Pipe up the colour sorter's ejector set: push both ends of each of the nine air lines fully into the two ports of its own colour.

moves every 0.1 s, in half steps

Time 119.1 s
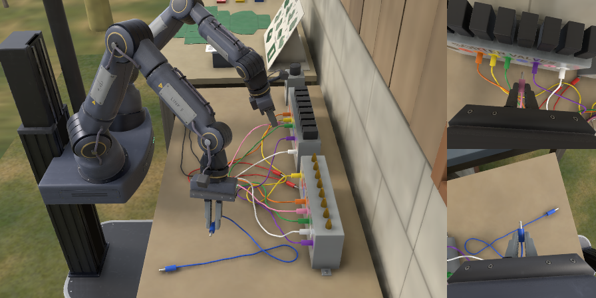C536 R485708455495594466401500513012e437605511 L533708568535594502505500400012e464625621

R549498548500436500500 L498528417498514499500
R551498549500438500500 L514550441498512499500
R551498549501438498500 L519550469
R550498550501436498500 L515534490
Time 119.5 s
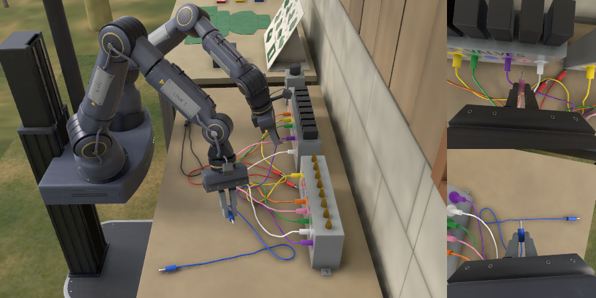C536 R497708465511594467406500467012e434604510 L535717554535594499497500400012e468632611

R550498550501436498500 L507514499
R552498551500436500500
R553498552500436500500
R555498553500436500500
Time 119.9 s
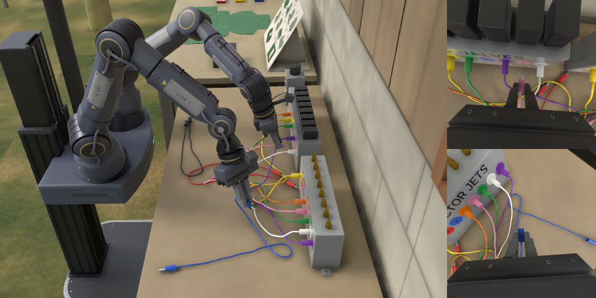C536 R508708475525594476431500428012e433604505 L536719554535594499497500400012e469634611

R556498556499434497500
R558498557501436498500
R564498563501434498500
R565504561500438500500
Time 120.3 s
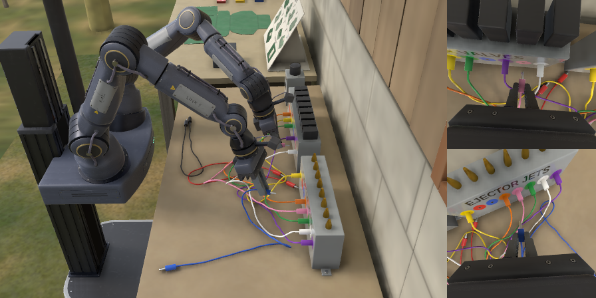C536 R519708486533594488466500406012e437607500 L536719554535594499497500400012e469634611

R566528550500452500500
R562550536501470498500
R544550520501484498500
R526534507
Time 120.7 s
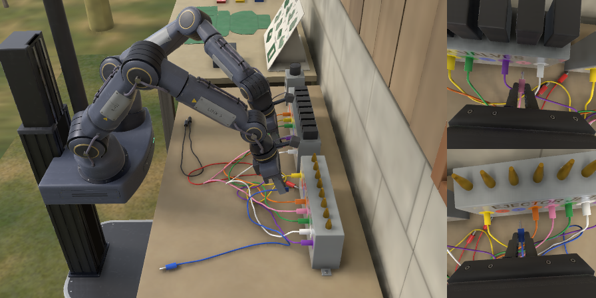C536 R532715495535594499496501400012e448616497 L536719554535594499497500400012e469634611

R508516502 L496498503
hold
hold
hold
hold
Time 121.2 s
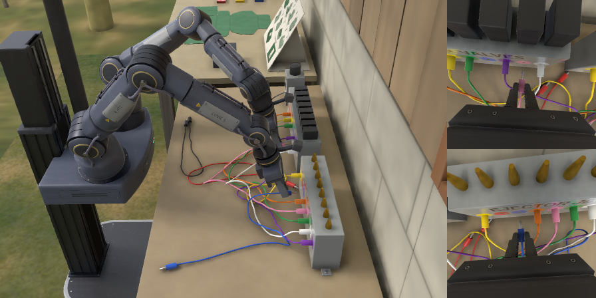C536 R535719495535593500497501400012e450618497 L536719554535594499497500400012e469634611

hold
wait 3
R512496502498500499500 L512498500
R524496502 L523498499
R524498502 L524498502
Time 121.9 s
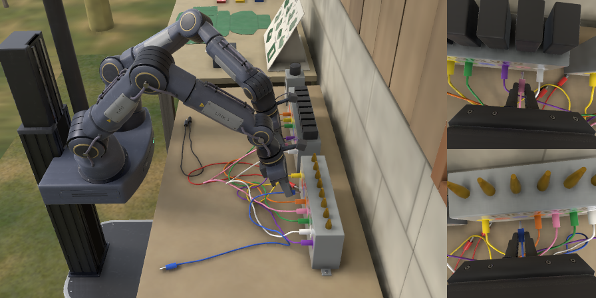C536 R538719495536593499497500400012e451619498 L540719554535594499497500400012e470635610

R517500502 L518498501
R515498502 L516498500
R518498501 L518498501
R524496502499500497500 L523498499501500498500
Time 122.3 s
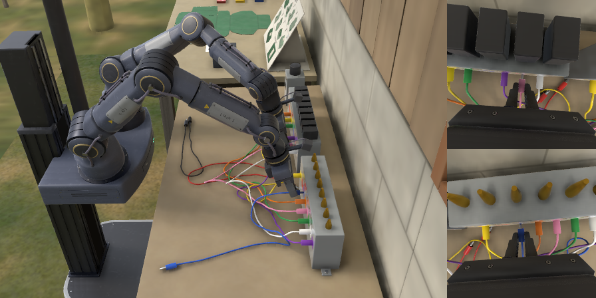C536 R541719495535594499497500400012e454621498 L542719554535594499498500400012e472638609

R532494499499500493500 L532496499499500493500
R541494500500500488500 L537494500500500488500
R544490499500500484500 L541492500499502486500
R544490499 L542492498
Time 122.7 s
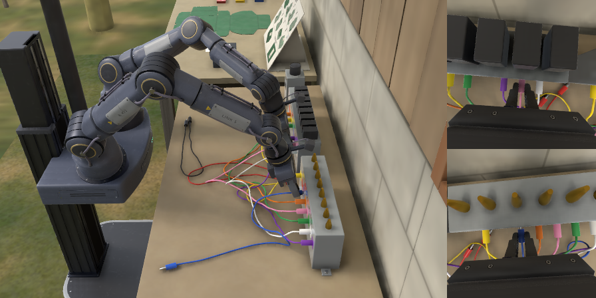C536 R543719495536593499497500400012e456624498 L545719554536593500497501400012e472641607

hold
hold
R531492501500500488500 L530492499
R513494501500500496500 L513494501497500494500
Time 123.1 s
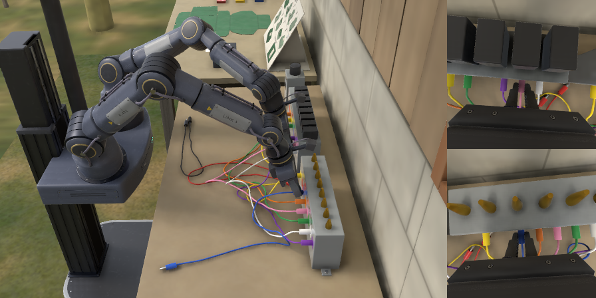C536 R544719495537593499497500400012e456624498 L545719554535593501497502400012e473641606

R495496502500500500500 L497498501496500500500
R492496502500500500500 L495498502497500501500
hold
hold
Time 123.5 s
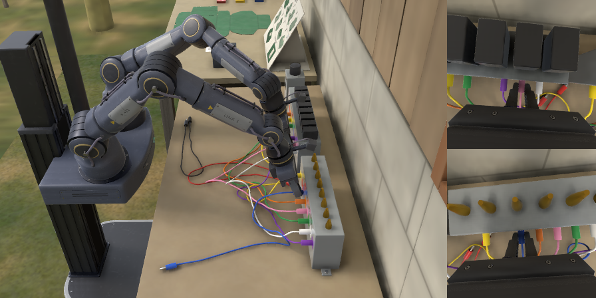C536 R544719495536593499497500400012e456622498 L545719554535594499498500400012e472639608

hold
hold
L499498502500500500515
R497496501 L502498501
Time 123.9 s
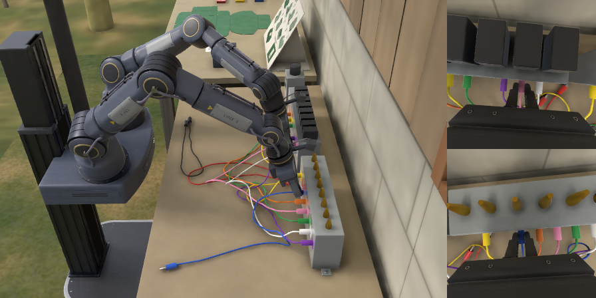C536 R544719495537593499497500400012e455622498 L545719554535594499498500400012e472639608

R504496502
R512494502500500496500
R524492502500500491500
R534490500500500488500 L499498502
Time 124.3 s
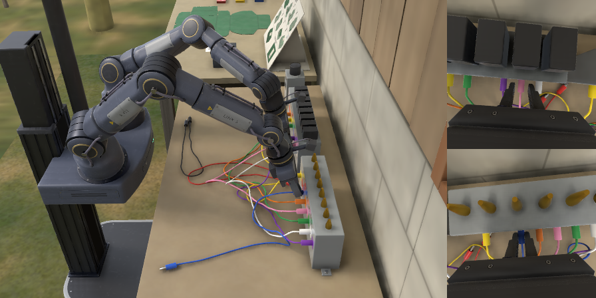C536 R544719495536593499497500400012e456623498 L545718554535594499497500400027e472640607

R537490500498500487500 L496484503e501496507
L489466503e493482512
L466448516500490500500e477454521
R526490498 L441444532500478500500
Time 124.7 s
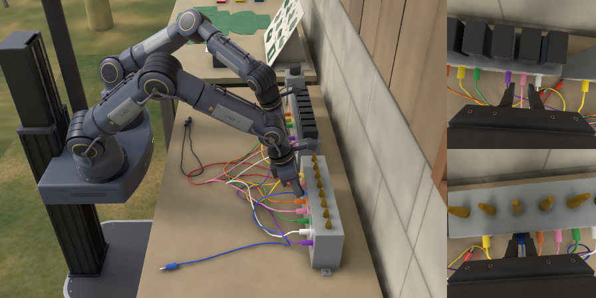C536 R545719495536593499497500400012e457624499 L542712555535594500500500400027e470635610

R509492500501500494500 L422462551500466500500
R492494502500500500500 L410490564500456500500
R487496502 L402506570500450500500
R489496503500500500500 L398506569500446500500
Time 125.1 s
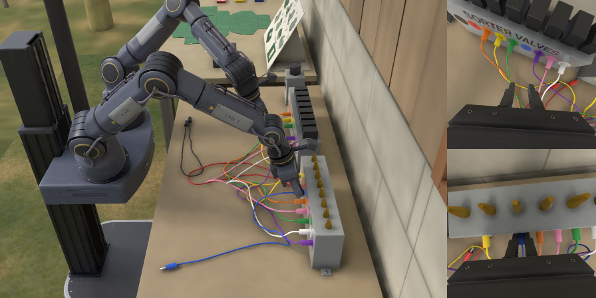C536 R545719495537593499497500400012e456623499 L522708569533594512534500406027e460620616

L394506572499442502500e456456522
L400506570499442502500e461464522
L400508573501440503500e461468517
L400508570502438501500e460470515
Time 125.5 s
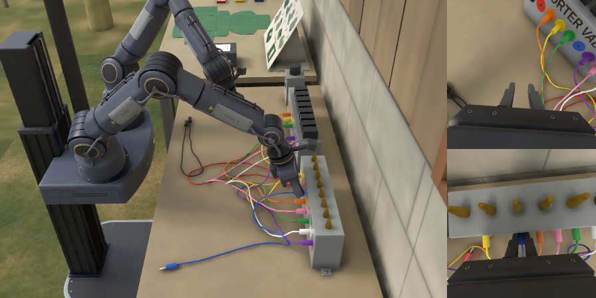C536 R545719495537593499497500400012e456623499 L501710583525594524570500428027e450611621

L401508569500438500500
L398508569500438500500
L400508570499440502500
L400508570501444503495
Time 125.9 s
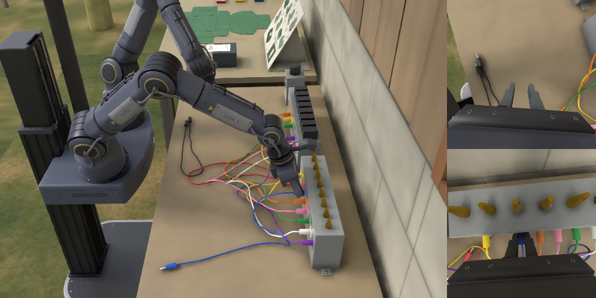C536 R545719495537593499497500400012e456623499 L480712597513594532594499465027e440605625

L400508570501446503500
L402512567500448500500
L409528562500454500500
L416546557500462500500
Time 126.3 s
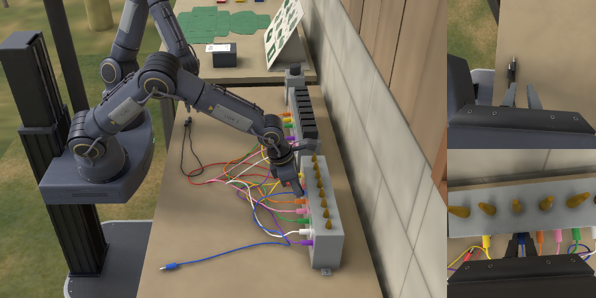C536 R545719495537593499497500400012e456623499 L461717611500594534600500500022e431601631

L437546543499478502500
L459534528
L482518513500498500500
hold
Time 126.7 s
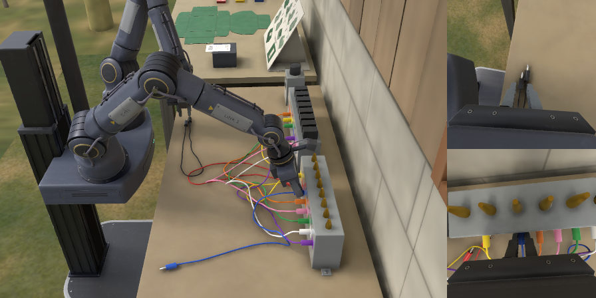C536 R545719495537593499497500400012e456623499 L454723616498594534600500507022e432601631

L497498501
hold
R489496503501500503515 L496500498500502500497
R495496502 L494502485
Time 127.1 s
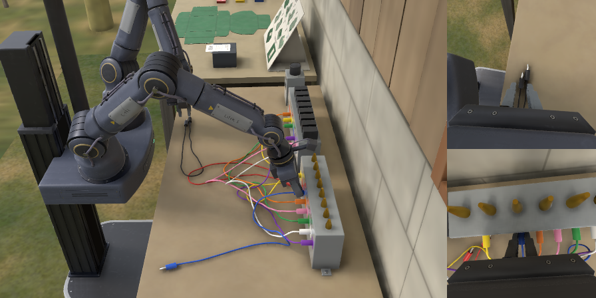C536 R545719495537593499497500400012e456623499 L453723615498594534600500506022e432601631

R499496502 L491506475500504500500e521506482
R502496501 L490522472500504500500e536514472
L493540476500504500500e546520459
L496542486e536518451
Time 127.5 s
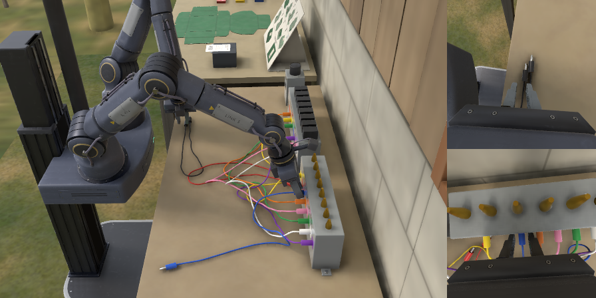C536 R545719495536593499497500400027e456624499 L452728610499594535600500504019e439604624

R497494501 L497534496500502500500e521512454
R493480501 L497524501e511508463
R487464499 L499518502e508506473
R470446493500512500500 L505510507e505502487
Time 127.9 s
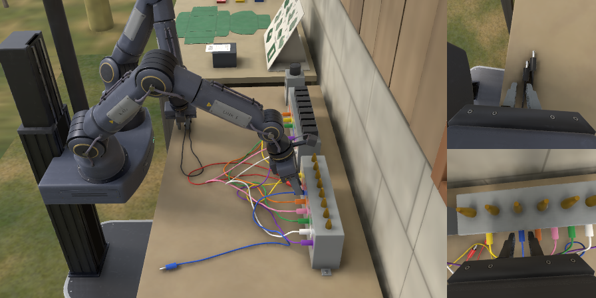C536 R543714495536593499496500400027e454621498 L452734610499594535600500503019e442606616

R452440483499526502500 L511502513e499500497
R438460472499542502500 L508500527e493496501
R431486464500554500500 L503500536498500499481e488492500
R428500460500562500500 L499500527
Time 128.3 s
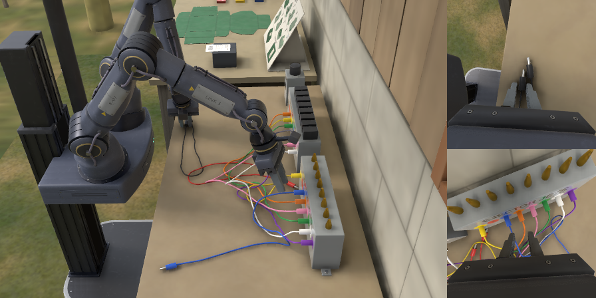C536 R530707489534593487464500407027e445612503 L454734615499594534600500503019e441605616

R432502462500560500500 L499498511
R432504462500562500500
R435502464500562500500
R437502465501562503500
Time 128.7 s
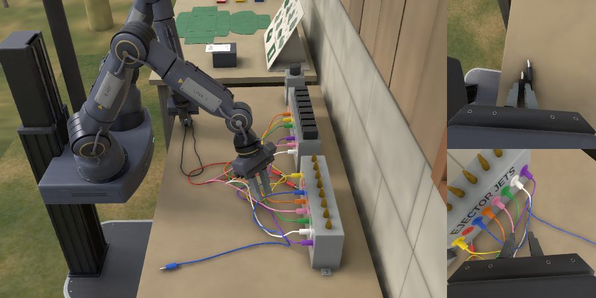C536 R517708481525593474427501432027e441607510 L454734616499594534600500503012e440605616

R440504467501560503500
R440506467500560500500
R439506469500562500500 L497500501
R442504468500562500500
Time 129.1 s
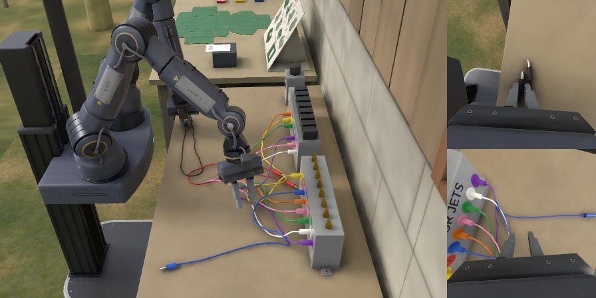C536 R504710474511594467404500471027e440606515 L454734616499594534600500503012e440605616

R442504468500562500500
R440504467500562500500
R440504467500562500500
R440504467500560500500
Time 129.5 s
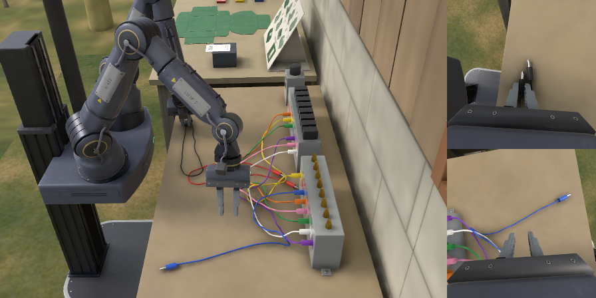C536 R492711466495594466401501515027e442607518 L454734616499594534600500503012e440605616

R439504469500560500500
R438504468502562501500
R439504466502562501500
R437504465500562500500
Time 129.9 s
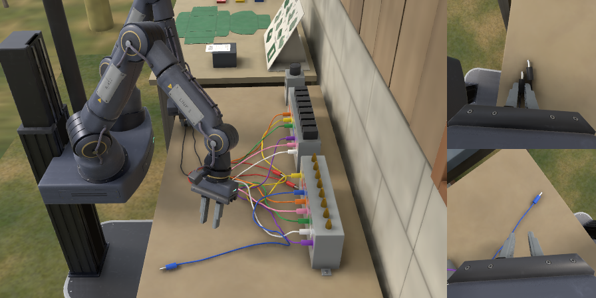C536 R481712460482594471415500553027e444609517 L454734616499594534600500503012e440605616

R434506466500560500495
R431508464500560500500
R430512461500560500500
R430528461500558500500
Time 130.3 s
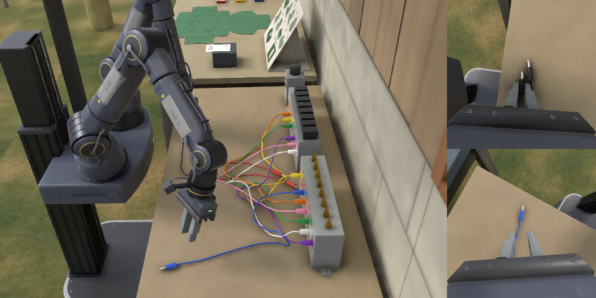C536 R467714452471594482446500584026e447611513 L454734616499594534600500503012e440605616

R435542464500552500500
R449542472500532500500
R465532481500512500500
R482516492
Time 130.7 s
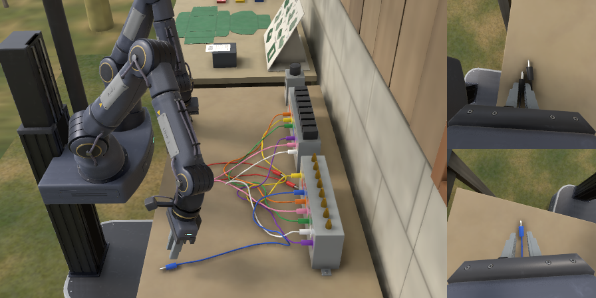C536 R456723446468594490469500595022e451616506 L454734616499594534600500503012e440605616

hold
hold
hold
R499518502500502500503
R499538502500504500500
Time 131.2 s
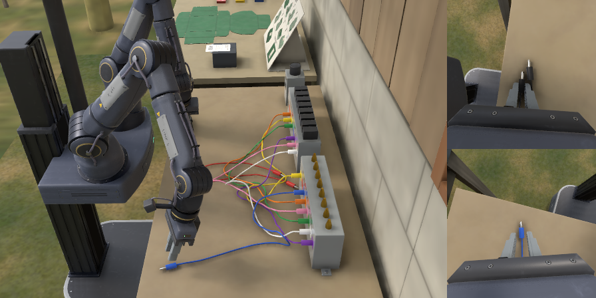C536 R456724446467594490469500595022e452617505 L454734616499594534600500503012e440605616

R500544500500504500500
R498536499
R497530501
R499520502
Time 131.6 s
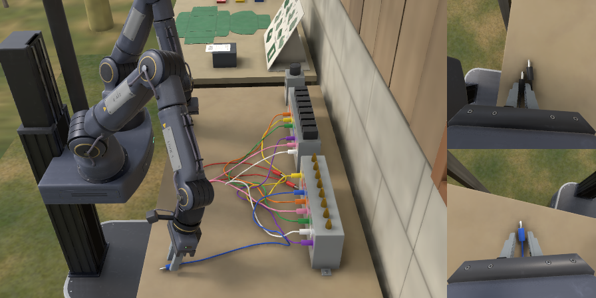C536 R456733446467594490471500596025e456622503 L454734616499594534600500503012e440605616

R499510502
hold
hold
R497496501500500500475
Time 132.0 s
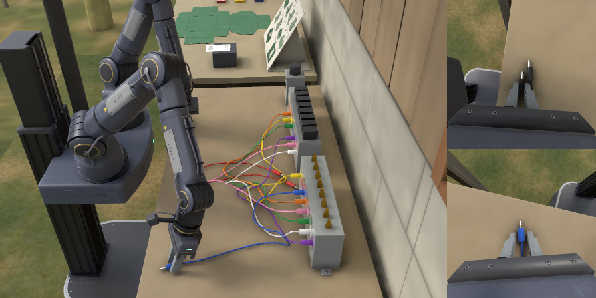C536 R456734446467594490471500596025e457623503 L454734616499594534600500503012e440605616

hold
R499498502
hold
hold
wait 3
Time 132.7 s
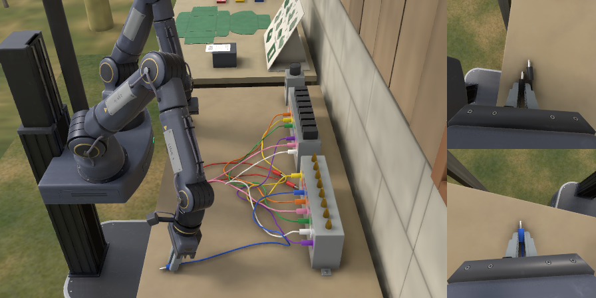C536 R456734446467594490471500596012e457623503 L454734616499594534600500503012e440605616

R499478502 L499480502
R502456505498498499500e475470512 L505458503500502500500
R510432524498480499500 L521434512500518500500
R522418544500462500500 L542420523502536501500
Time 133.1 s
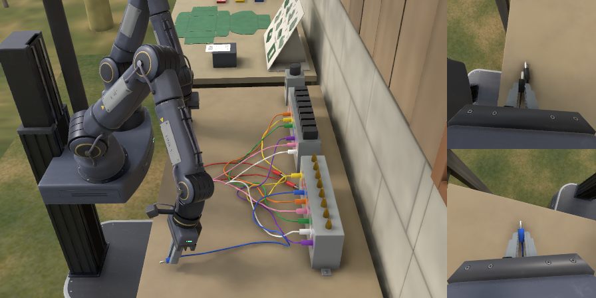C536 R457727447468594488466500594012e452617506 L456726616501594534600500498012e434601623

R536418563500450500500 L561420534502546501500
R542428573499448502500 L576430540501550498500
R545444580499446502500 L583444544501554498500
R550454587500442500500 L589454547503558499500
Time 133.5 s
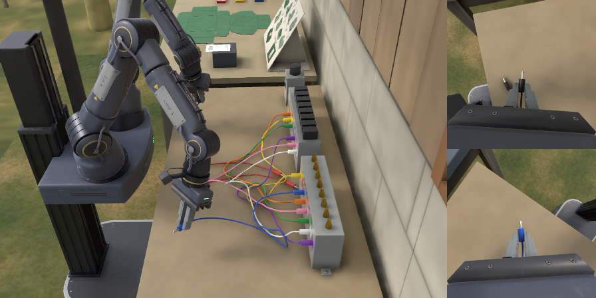C536 R466711462475594477433500574012e439605519 L471712624513594532593500462012e422598637

R551474590500440500500 L591472546503560499500
R552490592500438500500 L596488546501560498500
R555498594500436500500 L600498551501562498500
R553500591500438500500 L597500549501560498500
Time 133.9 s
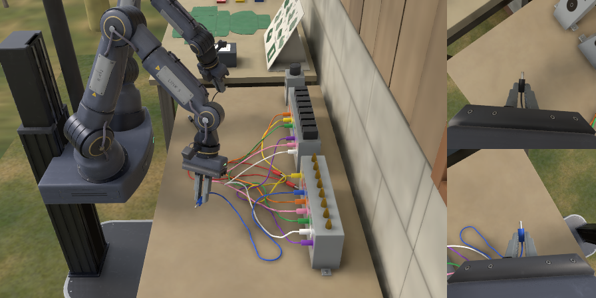C536 R477708481487594467407500538012e432602527 L491708634525594524569500427012e423600642

R553500591500436500500 L597498547501560498500
R551498590500438500500 L596498546501558498500
R551498590502438501500 L596500546501556498500
R552500588500438500500 L593500547501554498500
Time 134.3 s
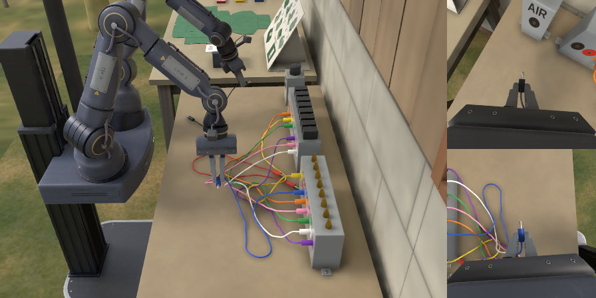C536 R488708501503594465400500492012e429601533 L512708645534593512533500406012e431605648

R550500587500436500500 L596498546499550497500
R550498587500438500500 L592504544499544497500
R552498588503438499500 L585526533501534498500
R553500591501436498500 L574548520501522498500
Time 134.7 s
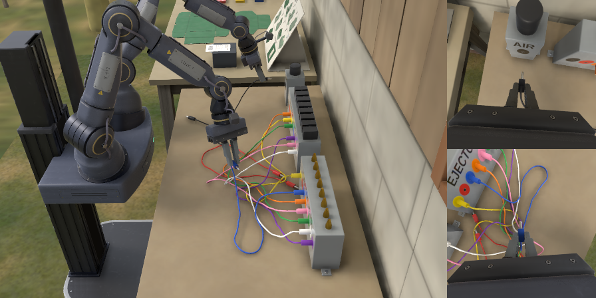C536 R500708520518594470415500448012e430602535 L532711654536593501502500400012e443616657

R553500591500438500500 L548548508500510500500
R554498596500436500500 L525534500
R556498597501438498500 L508516498501502498500
R556498597503440499500
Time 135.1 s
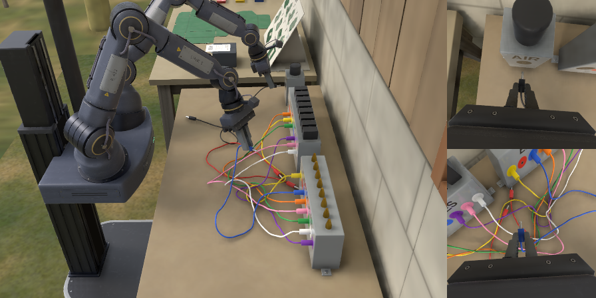C536 R512708540530593480446499416012e434604536 L539718655537593499497500400012e450623659

R558498598503440499500
R556500597501444498500
R559500601501448498500
R558504594500456500500
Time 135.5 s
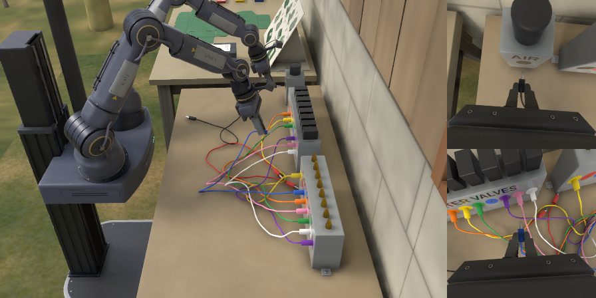C536 R524708561535593494485500401012e443610538 L539719655537593499497500400012e450623659

R560526574500472500500
R555550549
R541552525
R521534507
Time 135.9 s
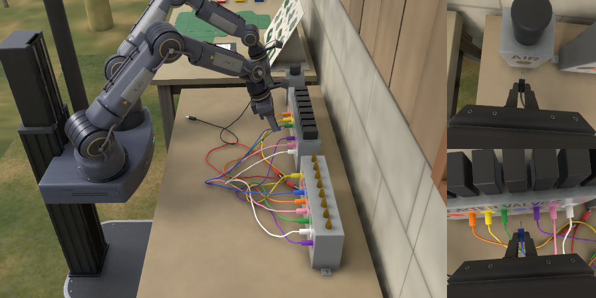C536 R536716574535594498497499400012e454622544 L539719655537593499497500400012e450623659

R506516497501500498500
R502504496
hold
hold
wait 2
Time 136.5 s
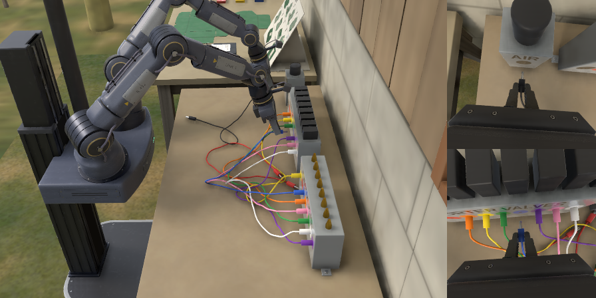C536 R537719574536593499497500400012e455623544 L539719655537593499497500400012e450623659

R497498496 L497498496
R497498494 L498496495
hold
hold
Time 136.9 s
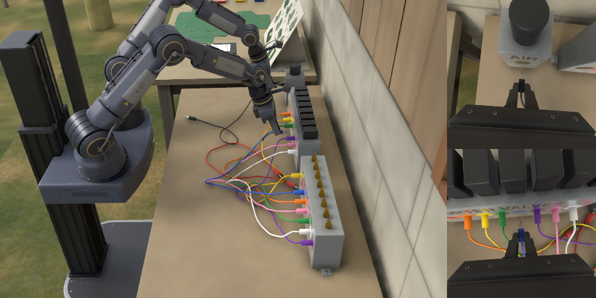C536 R537719573536593499497500400012e455623544 L539718655537593499497500400012e450623659

R498498499
hold
R505498498 L504498500
R519498499 L516500500
R524500497 L523500499
R520500497 L520498497
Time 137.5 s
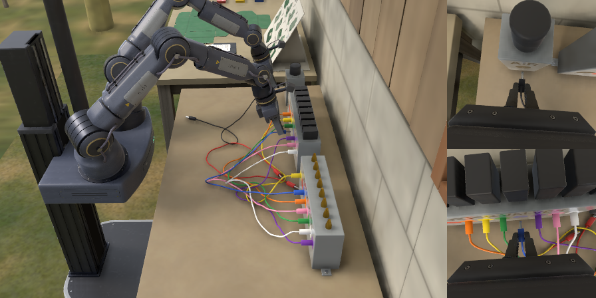C536 R539719573536593499497499400012e457625544 L541719655537593499497500400012e452625658

R517498498 L517496498
R517498498 L518498496
R520498497501500498500 L520498497
R526496498503500495500 L527496497500500496500
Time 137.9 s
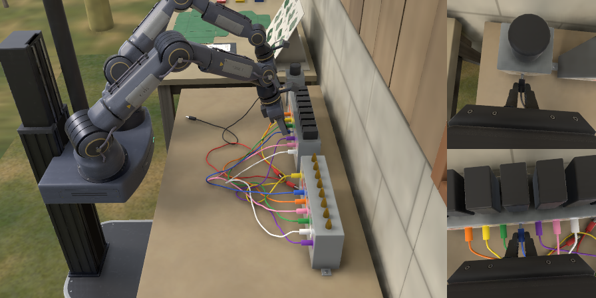C536 R543719573535594498497499400012e459628544 L545718655536593499497500400012e455627658

R535494499500500491500 L538494498500500491500
R539492499500500488500 L540492497501500487500
R544490499502500485500 L545490497500500484500
L543490496
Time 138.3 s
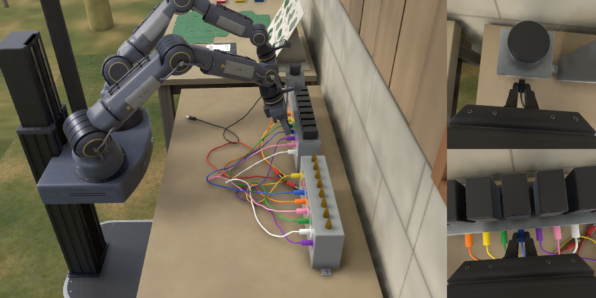C536 R546719573537593498497499400012e461631544 L547719655537593499497500400012e457629658

hold
hold
R523494499502498492500 L520494497500500491500
R503496499503498499500 L501496498501500498500
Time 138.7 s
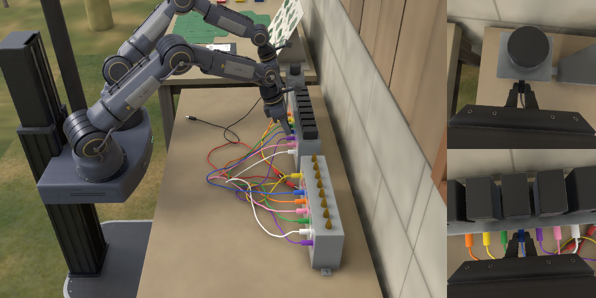C536 R546719573537593498497499400012e461631544 L548718655538593499497500400012e457630657

R494498499502500501500 L492498498501500503500
R494498499 L492498498
hold
hold
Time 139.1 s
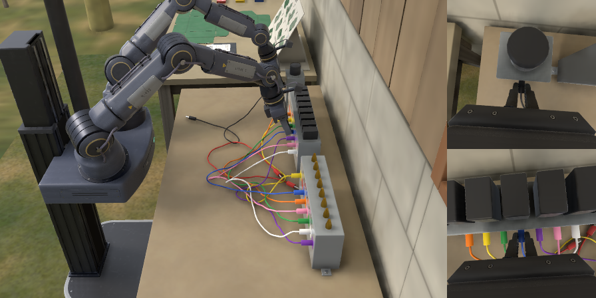C536 R546719573536593499497500400012e461629544 L548718655537593499497500400012e456628657

R499498497500500500515 L499500497500500500515
R503498499 L502500496
L502500496
hold
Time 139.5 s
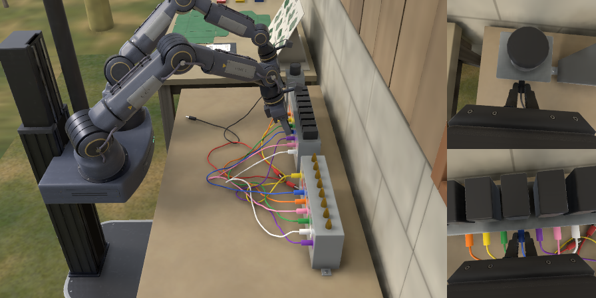C536 R546719573536593499497500400013e461630544 L548718655537593499497500400019e456629657

R501498498
R497496496 L498494499
R495482497 L494478499
R489466496 L486460497500498500500
